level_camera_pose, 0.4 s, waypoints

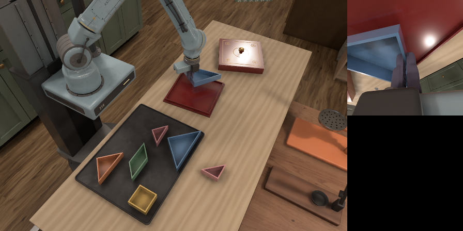R 86 806 874, 0 100 -1, -91 0 -42, 3. Base. Camera 881, 1 78 63, 100 -1 0
R522701468500600499409500458003 B500500500

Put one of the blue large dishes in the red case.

R524704472500600499406500465000
